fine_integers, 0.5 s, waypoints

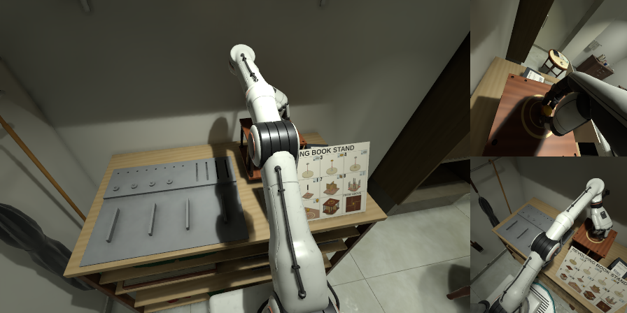R 727 -160 1085, 1 -1 -100, -42 -91 1, 27, tips 21 43 176, 34 91 179, 9 91 178, -14 60 80, -31 60 72. Base. Camera 24 140 1568, 72 -14 -67, -19 -98 0
72663,-16009,108487,30622,-6685,110,2665,2093,4293,17650,3442,9062,17875,893,9116,17840,-1413,5961,7978,-3110,5953,7216,0,0,0

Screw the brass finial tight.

72640,-15986,108471,30633,-6671,68,3100,2170,4033,17651,3417,9269,17775,891,9233,17840,-1406,5742,9094,-3016,5685,7896,0,1,-2
